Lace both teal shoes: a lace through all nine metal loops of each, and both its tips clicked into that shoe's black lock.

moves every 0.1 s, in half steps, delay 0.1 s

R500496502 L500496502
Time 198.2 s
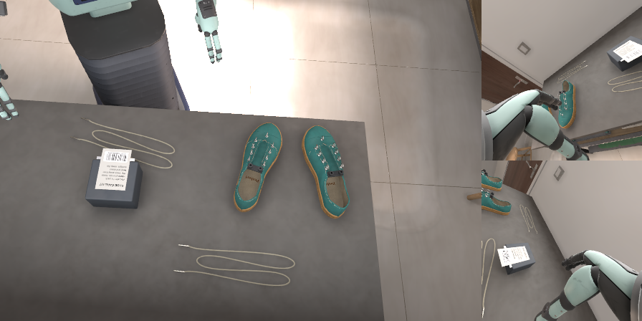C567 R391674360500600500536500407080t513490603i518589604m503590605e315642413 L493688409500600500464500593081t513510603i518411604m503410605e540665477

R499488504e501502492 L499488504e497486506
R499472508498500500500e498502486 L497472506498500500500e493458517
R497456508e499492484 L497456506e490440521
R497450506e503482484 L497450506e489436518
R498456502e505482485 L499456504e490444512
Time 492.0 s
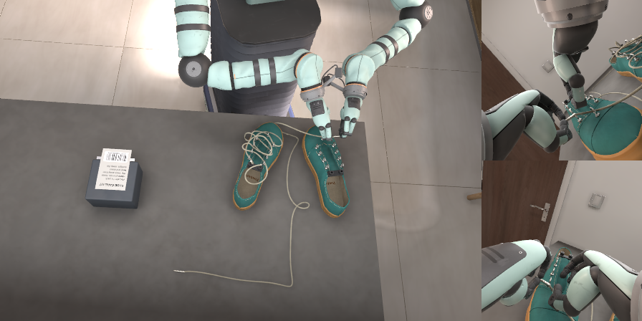C567 R578732369547584474490476403006t515526590i515553592m505537562e485707404 L587734368490576436510565575000t515467590i516455592m505463555e648716465

L500496502
hold
hold
hold
hold
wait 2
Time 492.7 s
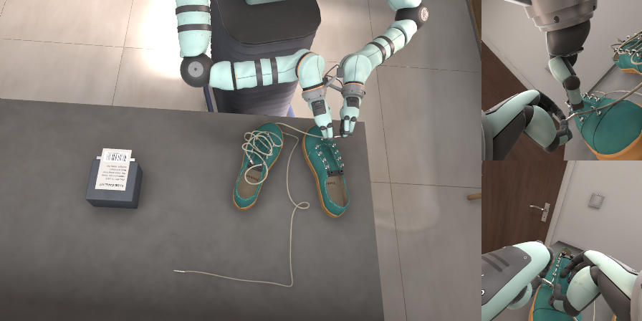C567 R579732369547584474490476403006t515526590i515553592m505537562e485707404 L587734368491575435509566574000t515467590i516455592m505463555e647717465

hold
R507502497494490497500
R513508494489482494500
R515514494491482494500
R515514494494488497500t500502500i500497500
R509508495500494498500t500505500i501495500
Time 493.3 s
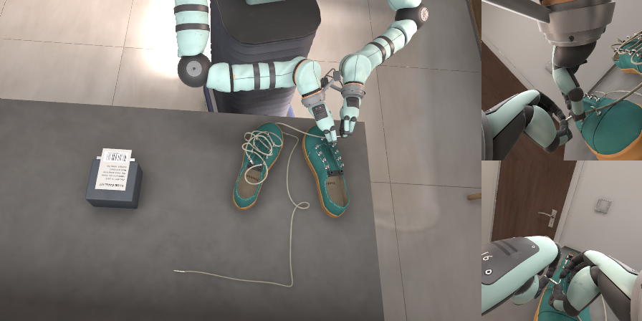C567 R582734368553581475499470404006t515526590i515553592m505537562e484706403 L587734368491575435509566575000t515467590i516455592m505463555e647717465

Ri501495500
Ri501494500
R498496502502500500500t500502500i500495500
Rt500503500i500495499
Rt500501500
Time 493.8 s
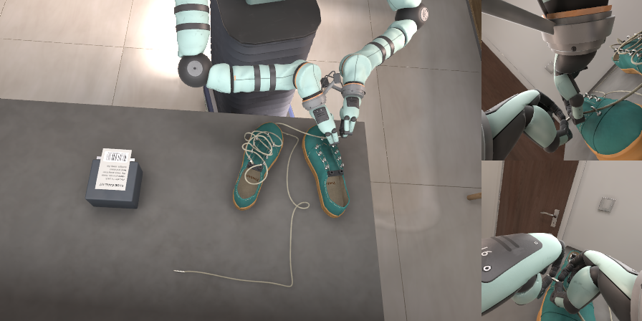C567 R583735367553581477501472404000t515531591i516545592m505537562e484705402 L587734368491575435509566574000t515467590i516455592m505463555e647717465

Rt500501498i500497498
Rt501503498i501496498m500500498
Ri501497498m500500497
Rt501504498i501496498
Rt501505498i501495498m500500497
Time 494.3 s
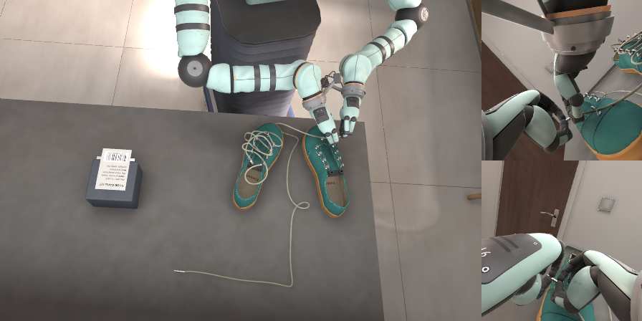C567 R583735367553581477501472404000t515531590i516543591m505537560e484705402 L587734368491575435509566574000t515467590i516455592m505463555e647717465

Ri500495497
Rt500507497i500494496m500500497
Ri501493496
Rm500500497
Rm500500498
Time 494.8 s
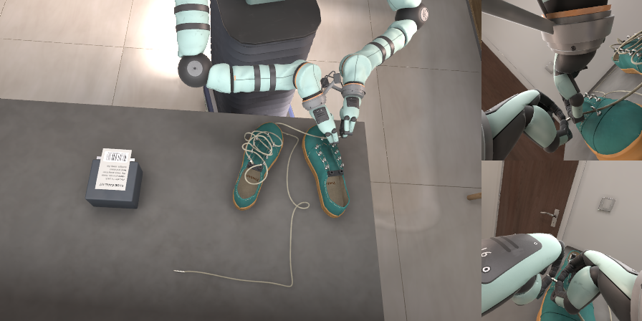C567 R583735367553581477501472404000t515531590i518543592m505537556e484705402 L587734368491575435509566575000t515467590i516455592m505463555e647717465

Rt500505497i499496496m500500501
Rt500499499i498503498m500500504
Rt500495501i498509500m500500505
Rt501494501i499510501m500500502
Ri499508501m500500502
